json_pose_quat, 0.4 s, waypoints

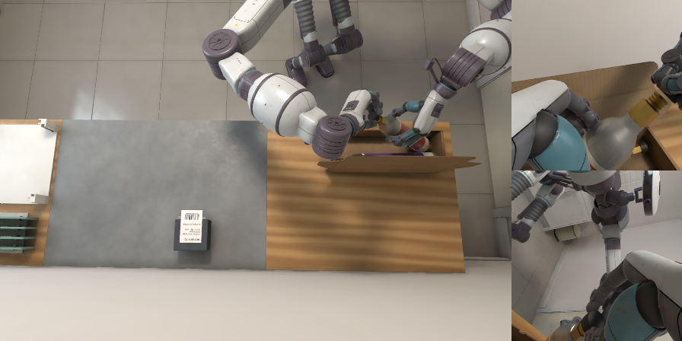R 707 -288 315, 30 63 -71, -83 54 13, 16, tips 21 40 153, 34 79 155, 9 73 154. L 748 -198 215, -21 -45 -87, -91 42 0, 53, tips 22 -20 153, 33 -93 155, 9 -94 154. Base. Camera 892 -723 1234, -18 5 -98, 39 92 -2
{"right": {"position": [0.707, -0.288, 0.315], "rotation": [0.300, -0.418, 0.825, 0.232], "gripper": 0.016, "thumb": [0.021, 0.040, 0.153], "index": [0.034, 0.079, 0.155], "middle": [0.009, 0.073, 0.154]}, "left": {"position": [0.748, -0.198, 0.215], "rotation": [0.215, 0.523, -0.814, 0.136], "gripper": 0.053, "thumb": [0.022, -0.020, 0.153], "index": [0.033, -0.093, 0.155], "middle": [0.009, -0.094, 0.154]}, "base": [0.000, 0.000, 0.000]}

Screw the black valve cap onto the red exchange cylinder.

{"right": {"position": [0.710, -0.283, 0.311], "rotation": [0.302, -0.417, 0.826, 0.231], "gripper": 0.001, "thumb": [0.027, 0.073, 0.139], "index": [0.030, 0.056, 0.146], "middle": [0.008, 0.062, 0.148]}, "left": {"position": [0.749, -0.197, 0.214], "rotation": [0.219, 0.523, -0.812, 0.138], "gripper": 0.038, "thumb": [0.023, -0.058, 0.143], "index": [0.031, -0.073, 0.150], "middle": [0.009, -0.075, 0.149]}}
